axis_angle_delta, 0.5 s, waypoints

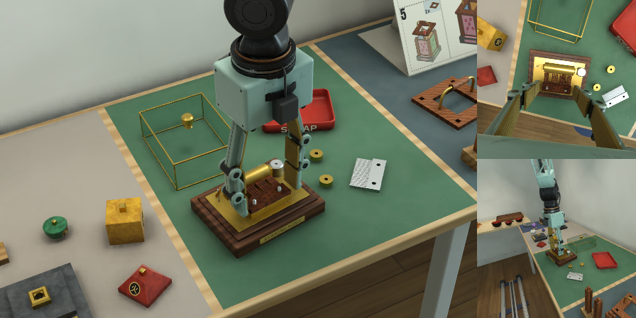R 576 -423 75, 0 1 -100, -99 -16 0, 93. Camera 942 328 862, -30 -69 -66, -91 42 -4

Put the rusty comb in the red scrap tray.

position: 0.0 0.0 -0.2; rotation: -0.75 -0.66 0.00 0.6; gripper: 5.3
